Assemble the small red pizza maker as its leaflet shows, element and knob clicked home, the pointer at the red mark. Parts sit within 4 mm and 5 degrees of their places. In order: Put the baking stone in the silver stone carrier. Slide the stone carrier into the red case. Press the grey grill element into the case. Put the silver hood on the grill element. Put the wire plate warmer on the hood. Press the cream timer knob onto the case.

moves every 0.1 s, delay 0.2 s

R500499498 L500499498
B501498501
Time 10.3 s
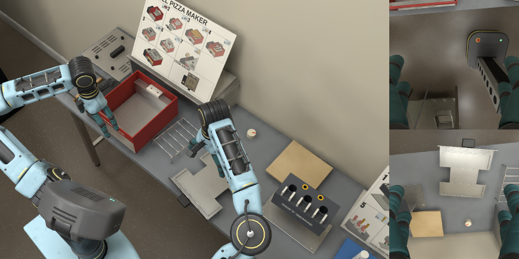C557 R514752392500600500430500572112t519434631i519566631m481566631r481434631e533716320 L425754429500600500570500429112t519566631i519434631m481434631r481566631e356708397

B504492504
B508483509
L503499497 B513475513
B517467517
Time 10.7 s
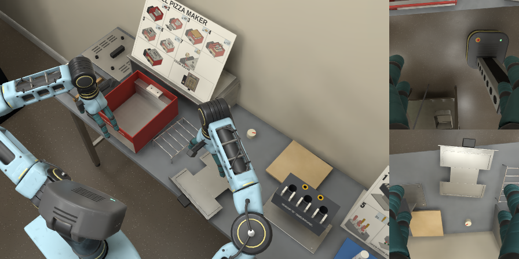C557 R515752393500600500429501571112t519434631i519566631m481566631r481434631e537716320 L426754427500600500571499430112t519566631i519434631m481434631r481566631e359708395

B520460520
B523455523
B527450526
B529446529
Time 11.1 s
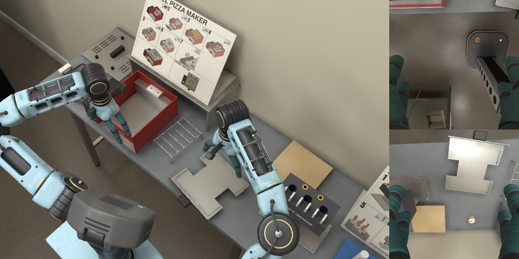C557 R527752391500600500426500567112t519434631i519566631m481566631r481434631e549716320 L437754421500600500574500433112t519566631i519434631m481434631r481566631e368708388

B530442530
B531440531
B532440531
R500500498 B532440531
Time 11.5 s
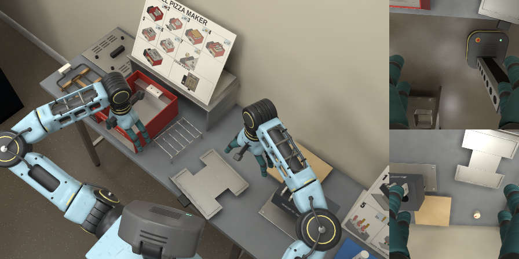C557 R548752391500600500419500559112t519434631i519566631m481566631r481434631e579716323 L455754412500600500581500441112t519566631i519434631m481434631r481566631e392708370

B531442531
B529445529
B527448527
B524452525
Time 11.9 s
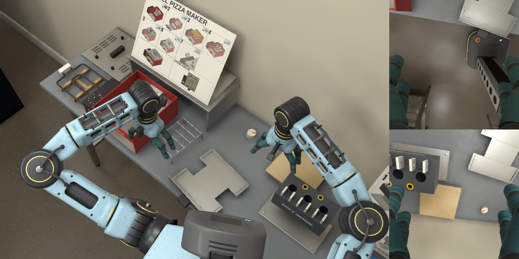C557 R568752393500600500414500551112t519434631i519566631m481566631r481434631e604716329 L473753405500600500586500449112t519566631i519434631m481434631r481566631e414709357

B521458522
B518465518
B514473514
B510481510
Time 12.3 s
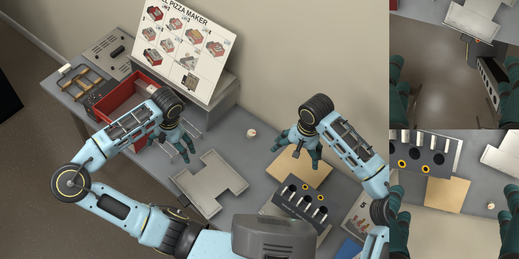C557 R582752395500600500411500545112t519434631i519566631m481566631r481434631e623716334 L487753401500600500589500455112t519566631i519434631m481434631r481566631e430709349

B506488506
hold
hold
hold
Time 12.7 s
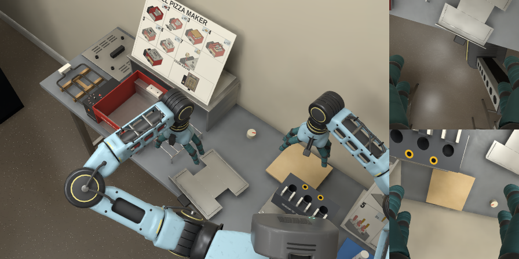C557 R586752397500600500410500543112t519434631i519566631m481566631r481434631e628716336 L491753400500600500590500457112t519566631i519434631m481434631r481566631e436709347

B501504500
B502514500
B503521500
B502519500
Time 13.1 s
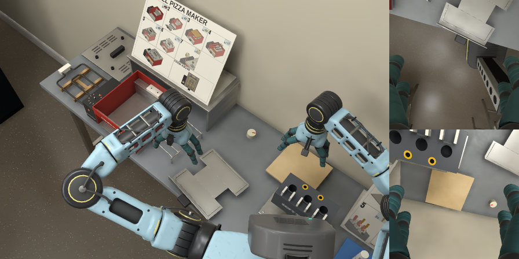C557 R584752397500600500410500543112t519434631i519566631m481566631r481434631e626716337 L489753401500600500590500457112t519566631i519434631m481434631r481566631e433708349

B501510501
hold
hold
hold
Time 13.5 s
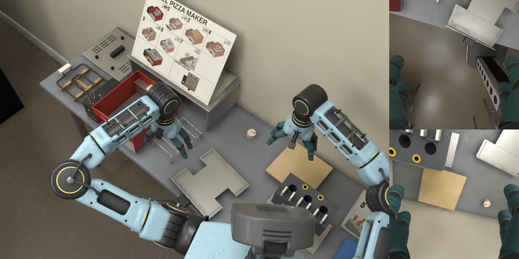C557 R577752402501600499410501543112t519434631i519566631m481566631r481434631e622716340 L481754405501600499590499457112t519566631i519434631m481434631r481566631e429708351

hold
hold
hold
hold
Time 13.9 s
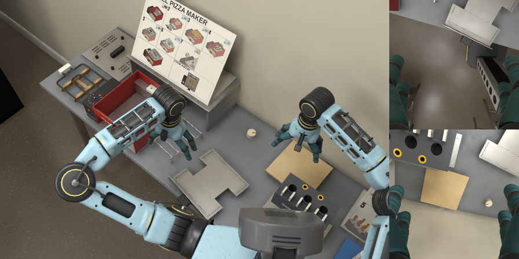C557 R580752400500600500410500543112t519434631i519566631m481566631r481434631e622716340 L484753404500600500590500457112t519566631i519434631m481434631r481566631e429708351

hold
hold
hold
hold
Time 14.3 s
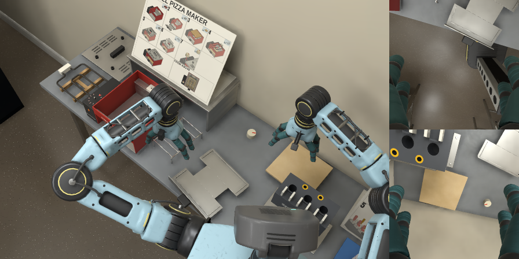C557 R579752401500600500410500543112t519434631i519566631m481566631r481434631e622716340 L483753404500600500590500457112t519566631i519434631m481434631r481566631e429708351

hold
Le496514509
Le494526516
Le493535520
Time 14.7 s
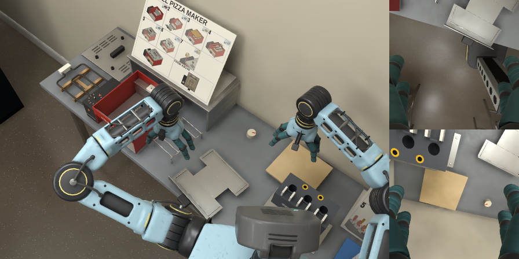C557 R578752401500600500410500543112t519434631i519566631m481566631r481434631e622716340 L483754404500600500590500457112t519566631i519434631m481434631r481566631e429710352

R502501499500501500500t500506500i500494500m500494500r500506500 L501501499t500494500i500506500m500506500r500494500e496533520
R508506503500505501500t500512500i500488500m500488500r500512500 L503511500t500488500i500512500m500512500r500488500e498521513
R515513509501510501500t500512500 L507523501t500488500i500512500m500512500r500488500e500510508
R526523516501517502500t500511500i500489500m500489500r500511500 L513539503500502501500t500489500i500511500m500511500r500489500
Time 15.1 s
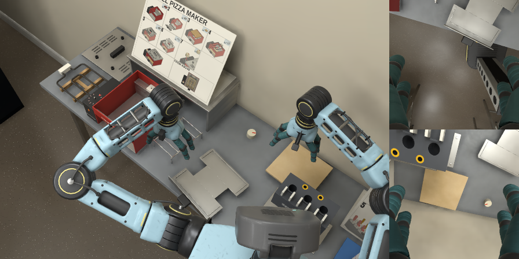C557 R579753401500600500411500545105t519440631i519561632m481561632r481439632e622716340 L484755405500600500590499457106t519561631i519439631m481439631r481561631e427720358

R535531522501523503500t500511500i500489500m500489500r500511500 L519551505501503501500t500489500i500511500m500511500r500489500
R540537525501527503500t500511500i500489500m500489500r500511500 L524558508501506500500t500489500i500511500m500511500r500489500e506540527
R542540526502529503500t500511500i500489500m500489500r500511500 L528558511502509500500t500489500i500511500m500511500r500489500e513571537
R541541524502531503500t500511500i500489500m500489500r500511500 L533554514503513501500t500489500i500511500m500511500r500489500e525590540
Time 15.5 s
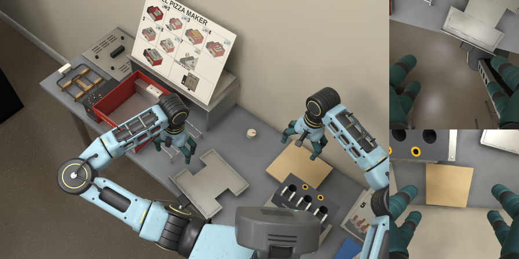C557 R590763409497600501425497566078t519454631i519548632m481548632r481452632e625722341 L489771407499600500589501454078t519546631i519452631m481452631r481548631e428727364

R540541521502532503500t500511500i500489500m500489500r500511500 L540549516504517501500t500489500i500511500m500511500r500489500e534579537
R539541516503532503500t500511500i500489500m500489500r500511500 L548541517506523502500t500488500i500511500m500511500r500489500e541556535
R538542511503531502500t500512500i500489500m500489500r500511500 L554532518507529503500t500488500i500512500m500512500r500488500e544536534
R536542506504531502500t500512500i500488500m500488500r500512500 L557526520508532503500t500488500i500512500m500512500r500488500e546526532
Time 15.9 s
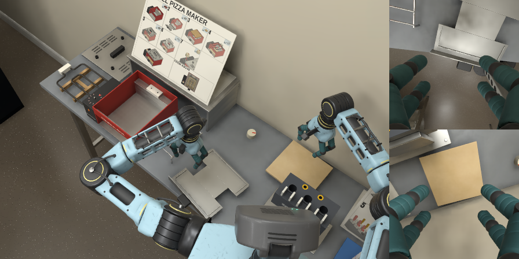C557 R604778418494600504456494589053t519467631i519536632m481536632r481464632e627729341 L502790413498600503578503437053t519533631i519464631m481464631r481536631e438754377

R532542501504531502500t500513499i500488499m500488499r500512499 L556523522508533503500t500487500i500512500m500512500r500488500
R528542495504532502500t500508499i500487499m500487499r500513499 L555522523508533502500t500487500i500513500m500513500r500487500
R525541490504532502500t500506500i500492500m500492500r500508500 L555522522508533501500t500489500i500513500m500513500r500487500
R523541485504531501500t500504500i500495500m500495500r500505500e523515482 L555522522508533500500t500494500i500512500m500512500r500488500
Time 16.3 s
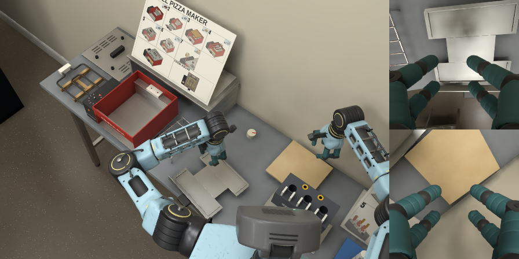C557 R615791420494599510488490599028t519480631i519525631m481525631r481476631e631735339 L520798420497599511552511415028t519520632i519476632m481476632r481524632e450762385

R521541481504531501500i500495500m500495500r500505500e522513482 L555522521508534499500t500497499i500506499m500506499r500494499
R519542476504531501500t500508497i500487495m500487495r500513495e522512480 L554522522508534498500t500496498i500505498m500505498r500495498
R517542474504531501500t500501500i500497500m500497500r500503500 L554522523508534497500t500499500i500502500m500502500r500498500
R515540472503530501500 L554523523508533496500r500499500
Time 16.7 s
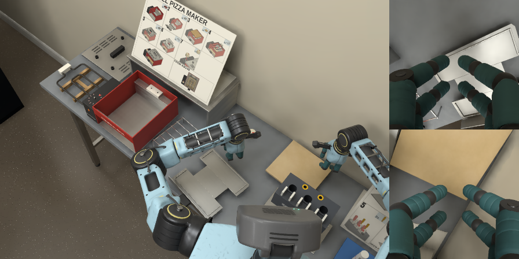C557 R624809414498599517532484593013t519486631i519515631m481515631r481485631e642741331 L542807430504598520509519402007t519511631i519488631m481488631r481512631e469767392

R513537473503528501500 L554523523508533496500
R509529478503522501500t500498501 L553522523508533495500
R506519484502515500500 L552521524507533495500
R503510490501508500500 L551521523507532494500
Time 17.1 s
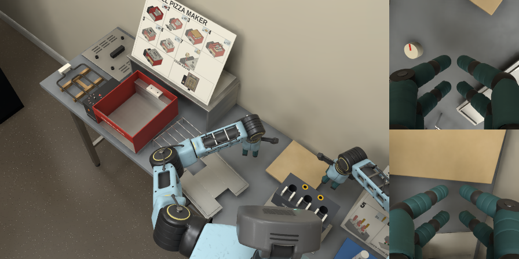C557 R629822405504598521562481576012t519486631i519514631m481514631r481486631e648746323 L562816439516596523470527408006t519511631i519489631m481489631r481511631e483769394

L547520522507530494500
L537516517505524495500
L525510512504517497500
L513505506503509498500
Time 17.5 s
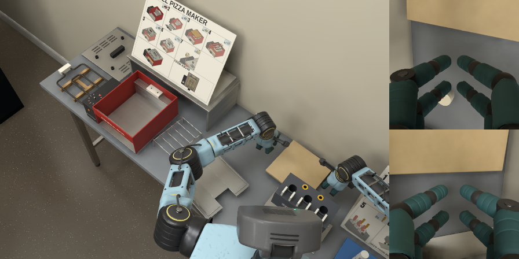C557 R630825403505598521567481571013t519485631i519515631m481515631r481486631e650747321 L579824446530593520441534427006t519511631i519489632m481489632r481511631e498769393

L505501502
hold
hold
hold
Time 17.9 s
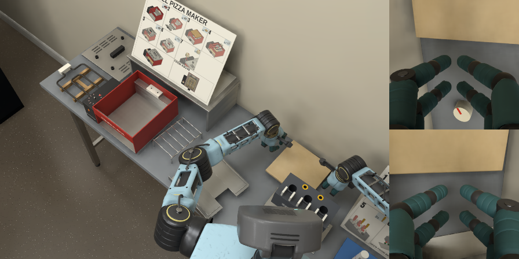C557 R630825403505598521567481571013t519485631i519515631m481515631r481486631e650747321 L583825448532593520436537432006t519511631i519489632m481489632r481511631e502768393

hold
hold
R499499499 L499498498
L498498498
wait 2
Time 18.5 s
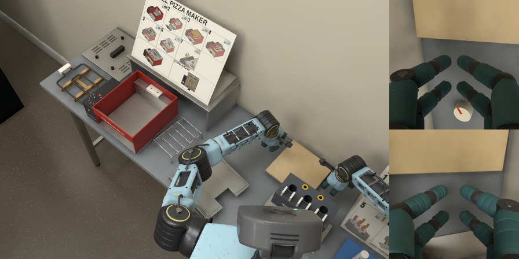C557 R630825403505598521567481571013t519485631i519515631m481515631r481486631e649747322 L583825448533592520436537432006t519511631i519489632m481489632r481511631e502769393

hold
R499507498 L500507498
R498515497 L501516497500501499500
R498524497500501500500 L501524497
R498528497 L500528497
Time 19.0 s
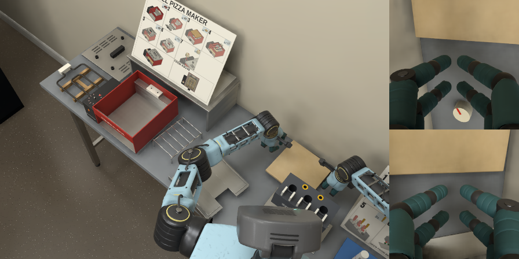C557 R630826403505598521567481572013t519485631i519515631m481515631r481486631e649747322 L583826448533592520436537432006t519511631i519489632m481489632r481511631e502769393

R499526498 L499526498
R498520498e494507506 L499520498
R497512500e494504506 L500512497
R496504502 L502505495
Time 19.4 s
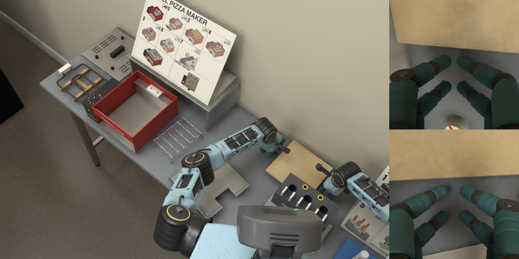C557 R630837402505598521568481571013t519485631i519515631m481515631r481486631e647752323 L584836447534592519436538433006t519511631i519489632m481489632r481511631e505772390

R495501503 L504500494
R494499504 L505499493
R494499504 L505499494
R494498503 L504498494
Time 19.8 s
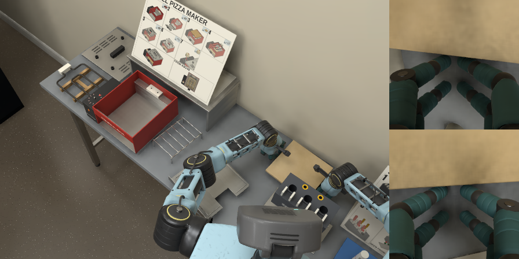C557 R628838404505598521568481571013t519485631i519515631m481515631r481486631e646753325 L585838446534592520436538433006t519511631i519489632m481489632r481511631e506773389

R495494503 L503494495
R495489502 L503490495i500500499
R495482502i500501500 L503482496
R495475501t501500499 L503475495
